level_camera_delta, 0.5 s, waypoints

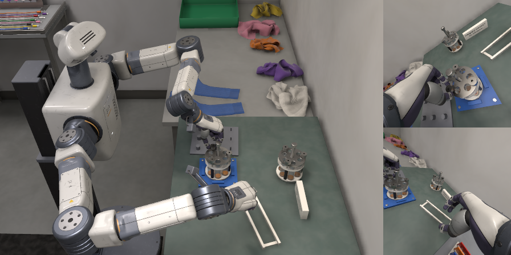R 93 887 704, 1 95 31, 84 -18 51, 38, tips 14 20 125, 24 73 125, 6 73 125, -10 40 66, -22 39 60. L 38 958 1022, 0 100 0, -99 0 -17, 6, tips 14 -32 125, 16 -62 125, 7 -45 71, -10 -41 64, -21 -40 58. Camera 1069, -3 65 76, 100 4 0

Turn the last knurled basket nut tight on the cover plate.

R500500500t500500500i500500500m500501500r500500500l501501499 L500500500500500500494t494486499i507511497m500500499r500500499l500500500
